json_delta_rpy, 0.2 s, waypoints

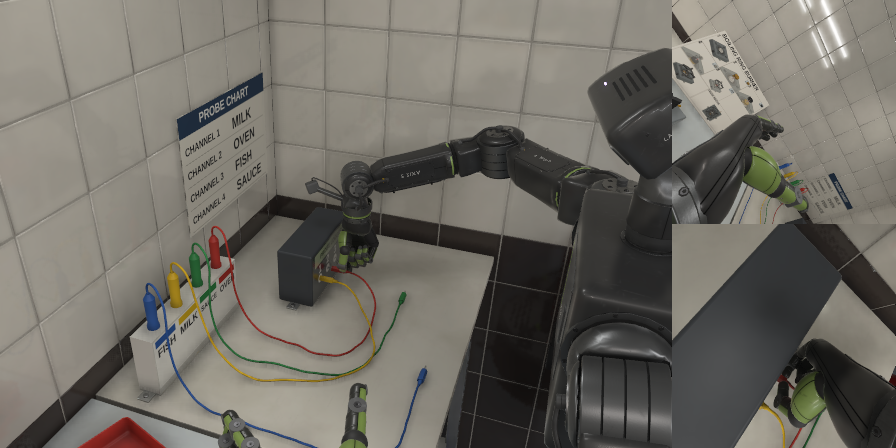R 532 -339 42, 1 57 -82, -1 -82 -57, 0, tips 18 36 106, 19 56 108, 7 45 63, -10 43 56, -22 41 51. L 325 366 378, 56 -82 13, -83 -55 11, 96, tips 15 12 123, 21 -106 124, 4 -106 125, -13 -107 122, -28 -104 102. Base. Camera 147 741 797, 31 -82 -48, -94 -35 1

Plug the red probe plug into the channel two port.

{"right": {"position": {"x": 13.0, "y": 2.7, "z": 1.5}, "rotation": {"roll": 0.0, "pitch": -0.4, "yaw": -0.2}, "thumb": {"thumb_x": 3.2, "thumb_y": 18.0, "thumb_z": -11.3}, "index": {"index_x": 5.0, "index_y": -19.1, "index_z": -15.0}, "middle": {"middle_x": 0.0, "middle_y": -0.5, "middle_z": 0.4}, "ring": {"ring_x": -0.3, "ring_y": -0.4, "ring_z": 0.4}, "little": {"little_x": 0.4, "little_y": 0.0, "little_z": 0.0}}, "left": {"position": {"x": 0.5, "y": 0.1, "z": -0.1}}}
